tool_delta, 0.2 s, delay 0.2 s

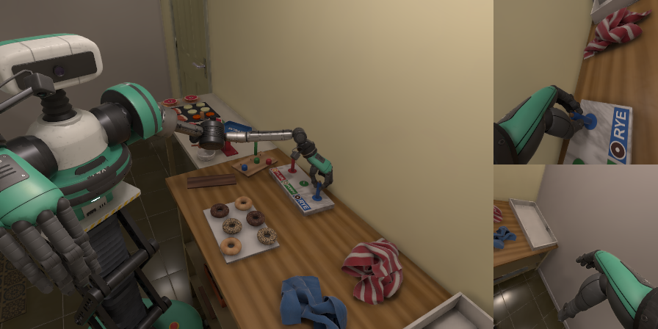R -233 304 268, 0 100 0, 85 0 -53, 96, tips 15 -12 123, 21 106 124, 4 106 125, -13 107 122, -28 104 102. L 290 751 988, 0 100 3, -90 -1 43, 7, tips 16 -36 124, 24 -57 125, 5 -58 124, -9 -40 58, -21 -40 53. Base. Camera 841, 0 55 83, 100 0 0

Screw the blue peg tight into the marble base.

R500501500500500500500 L500499500501501529493t500482493i498507497m501506497r499498498l500499499 B500500500
